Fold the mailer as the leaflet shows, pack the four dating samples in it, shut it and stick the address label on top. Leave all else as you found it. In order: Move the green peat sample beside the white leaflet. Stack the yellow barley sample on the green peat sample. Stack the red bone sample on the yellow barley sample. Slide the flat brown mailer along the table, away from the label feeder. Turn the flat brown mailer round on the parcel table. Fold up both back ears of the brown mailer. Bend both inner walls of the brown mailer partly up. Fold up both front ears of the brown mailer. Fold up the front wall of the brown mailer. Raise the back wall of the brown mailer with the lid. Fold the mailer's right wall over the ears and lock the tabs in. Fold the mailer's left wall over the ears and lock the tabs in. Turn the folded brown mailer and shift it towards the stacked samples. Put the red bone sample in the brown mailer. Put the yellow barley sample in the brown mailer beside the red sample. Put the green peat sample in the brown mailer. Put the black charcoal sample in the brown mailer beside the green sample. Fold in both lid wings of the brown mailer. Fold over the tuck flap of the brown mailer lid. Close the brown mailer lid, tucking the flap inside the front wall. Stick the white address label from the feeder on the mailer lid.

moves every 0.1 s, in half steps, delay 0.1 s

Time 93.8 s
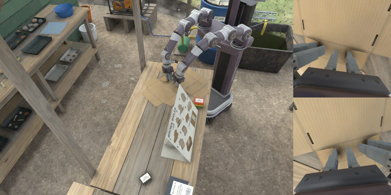C550 R525815564511597480559478423029e557724621 L535816549484597516559523423029e597723567

R468430567511500508500 L556430451489500492500
R474450589509502505500 L580450455492500493500
R482472604505500503500 L596472459496500495500
R485488610505500503500 L603488458496500495500
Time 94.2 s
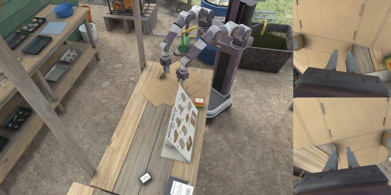C550 R519802577505599488560487421029e557710627 L546802539489599508560513421029e603708565

R484502612507500504540 L605502457496500495540
R484512612507500504540e480468544 L605512457496500495540e525486484
R483526605505500503536 L598526458496500495540
R485542594505500503500 L588542459496500495522
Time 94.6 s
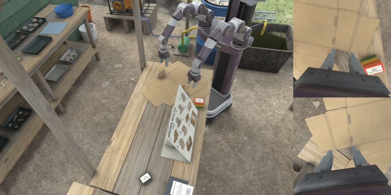C550 R515802600502600491560491421069e555700637 L567802530492600505561509421059e613700560

R487550573505500503500 L569550470496500495500
R491548550505500503500 L546548479496500495500
R494534528 L525534488
R499514511 L511514497
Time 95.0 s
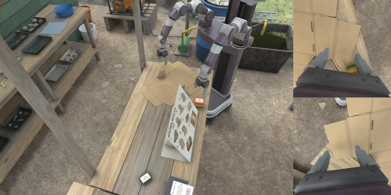C550 R512812615500600494560495420079e550702643 L581812523494600503561506421081e617703554

hold
hold
hold
hold
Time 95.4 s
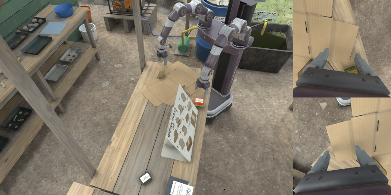C550 R512814617500600494560496420079e549703643 L583814522495600502561505421081e617704553

R502516501 L502516501
R502534501 L506534501497500501500
R502536501 L506536501
R502528501 L503528504
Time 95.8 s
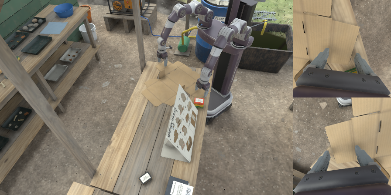C550 R512818617500600495560496420079e548706643 L583818522495600502561504421081e617707553

R506516497501500503500 L498514508
R509504491 L496504511
R511502488500498500500 L492502514500498500500
R511504488 L491504516
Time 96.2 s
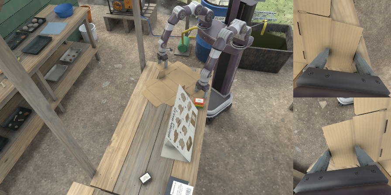C550 R512821616499600495560497420079e548709641 L583822523495600500561504421081e616709553

R508508493500500500500 L492508514500500500500
R507512495 L492512514
R507512495500500500500
R507510495 L493510512
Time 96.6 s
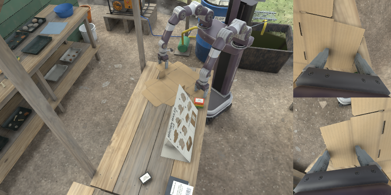C550 R513821615499600495561497421081e548709640 L582822524495600499561502421082e615709553

R508494493497500496500 L492494514504500502500
R509474491496500495500 L491474516506500506500
R512450486493500496500 L488450518506500506500
R524438481493500496500 L486436526506502506500
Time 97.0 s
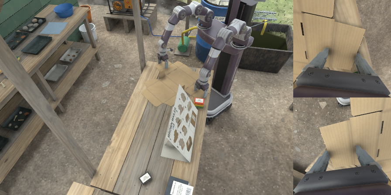C550 R513820614500600495561496421083e549708641 L581820524495600501562504421084e615707554

R533440468 L476442539
R539452458 L469454549
R542468448 L460468556
R544484444 L458484559
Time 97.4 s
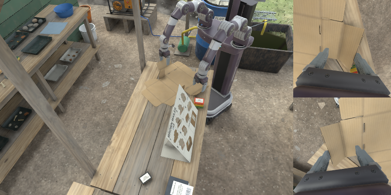C550 R518806609500600494561495421081e555698640 L577807530493600501561505421082e616698559

R544498444 L459498558
R540504451 L464504553
R529484480 L490486535
R519460515496500498500 L522462519504498502500
